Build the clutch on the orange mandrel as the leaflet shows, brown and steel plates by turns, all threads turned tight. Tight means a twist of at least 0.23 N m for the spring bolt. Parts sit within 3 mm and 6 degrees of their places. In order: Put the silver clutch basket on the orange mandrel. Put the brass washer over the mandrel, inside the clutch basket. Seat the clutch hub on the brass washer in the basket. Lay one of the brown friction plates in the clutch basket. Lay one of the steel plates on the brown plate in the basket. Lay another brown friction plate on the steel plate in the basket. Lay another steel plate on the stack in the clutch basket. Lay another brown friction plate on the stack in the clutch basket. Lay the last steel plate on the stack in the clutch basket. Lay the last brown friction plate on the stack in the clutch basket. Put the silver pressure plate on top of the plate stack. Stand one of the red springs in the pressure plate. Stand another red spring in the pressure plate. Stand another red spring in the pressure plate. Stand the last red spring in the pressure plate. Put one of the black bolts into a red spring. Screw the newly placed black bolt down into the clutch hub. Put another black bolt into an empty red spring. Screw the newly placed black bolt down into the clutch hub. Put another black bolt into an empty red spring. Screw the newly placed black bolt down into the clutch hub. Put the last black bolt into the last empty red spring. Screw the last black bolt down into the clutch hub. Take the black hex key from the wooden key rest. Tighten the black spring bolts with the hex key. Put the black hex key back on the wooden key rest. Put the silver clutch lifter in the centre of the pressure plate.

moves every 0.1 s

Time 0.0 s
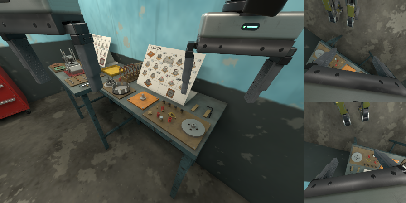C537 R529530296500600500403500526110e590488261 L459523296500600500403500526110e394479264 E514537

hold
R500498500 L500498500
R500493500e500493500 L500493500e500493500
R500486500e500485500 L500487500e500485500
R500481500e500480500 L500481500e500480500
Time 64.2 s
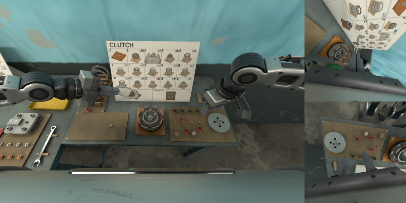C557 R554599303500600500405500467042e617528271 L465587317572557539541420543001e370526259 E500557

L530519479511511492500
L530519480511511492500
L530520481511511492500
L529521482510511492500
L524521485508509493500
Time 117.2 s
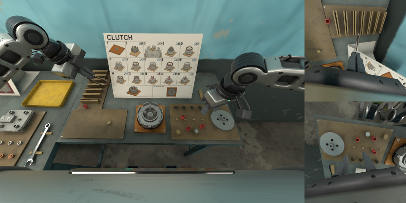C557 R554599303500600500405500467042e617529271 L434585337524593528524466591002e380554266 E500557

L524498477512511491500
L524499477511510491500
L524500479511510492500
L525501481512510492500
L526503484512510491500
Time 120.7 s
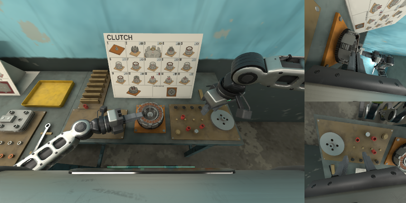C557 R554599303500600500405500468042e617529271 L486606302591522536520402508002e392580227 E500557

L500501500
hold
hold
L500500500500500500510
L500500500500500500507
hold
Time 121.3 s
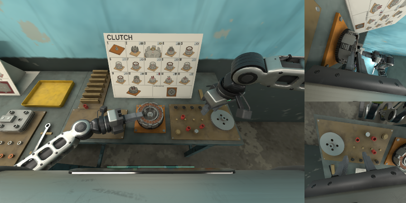C557 R554599303500600500405500467042e617529271 L486606302591522536520402508008e392581227 E500557

hold
L499500500
L497499499
L494497498
L491496496e501499488
L488495497499499501500e500497487
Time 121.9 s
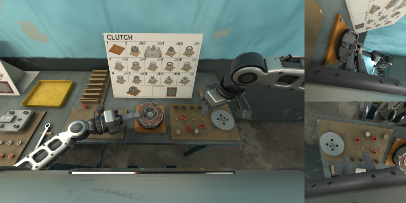C557 R554599303500600500405500467042e617529271 L483605301591522536521403508009e392580224 E500557

L485494499497497502500e491490493
L481494502494495504500e481482501
L478494507491493506500e474474509
L477494509489491507500e471468516
L476494510489490508500
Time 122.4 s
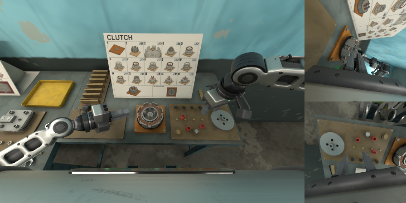C557 R554599303500600500405500468042e617529271 L471602304582538542529408526009e381568226 E500557

L476493510488490508500
L476493510488490507500
L478494509487489508500
L480496507487489508500
L481496507488489508500
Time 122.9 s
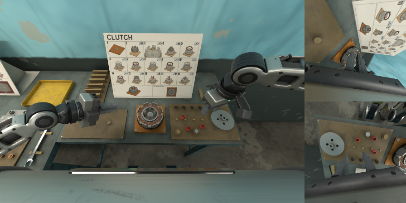C557 R554599303500600500405500467042e617529271 L459598309566559546535422552009e375559230 E500557

L483496505488490508500
L484496505487490508500
L484496504487489508500
R503501500500501500540 L483496504488489509500
R509503500500504500540 L483496504488490509500
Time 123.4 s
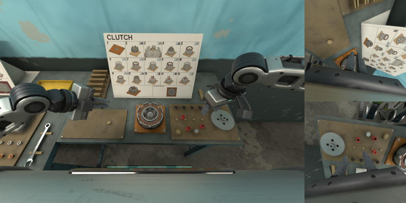C557 R555599303500600500405500469061e618529270 L450596312546579541533442575009e375559236 E500557

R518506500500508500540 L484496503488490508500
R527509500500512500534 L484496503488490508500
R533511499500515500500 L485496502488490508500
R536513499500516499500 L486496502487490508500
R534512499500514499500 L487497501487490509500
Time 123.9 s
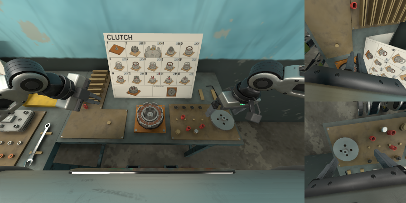C557 R571605303500600500400500494110e623529258 L441593313526593528524466591009e377560248 E500557

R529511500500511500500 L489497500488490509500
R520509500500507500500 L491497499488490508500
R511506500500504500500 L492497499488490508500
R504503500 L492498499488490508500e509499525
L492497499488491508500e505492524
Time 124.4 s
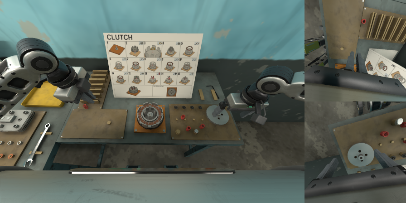C557 R579609302500600500400500503110e624529252 L436592312507599509509491599009e382562261 E500557

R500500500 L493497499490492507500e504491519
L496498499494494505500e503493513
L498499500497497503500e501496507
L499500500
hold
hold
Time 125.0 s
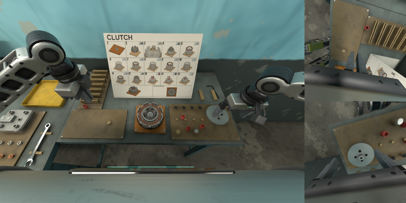C557 R579609303500600500400500503110e624529252 L435591312500600500502500600009e383559267 E500557

hold
R497498505
R494497510
R492498514500499500500
R491500514
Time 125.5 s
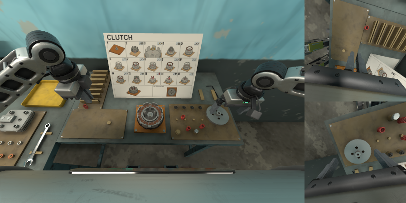C557 R576608307500600500400500502110e623530256 L435591312500600501502499600009e383559267 E500557

R493501510
R497502504
R500502501
hold
hold
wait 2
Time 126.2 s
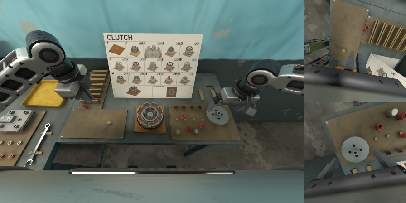C557 R575609309500600500400500502110e622530259 L435591312500600501502499600009e383559267 E500557

R500503500
R500507500
R500513500
R500517500
R500519500e496504508
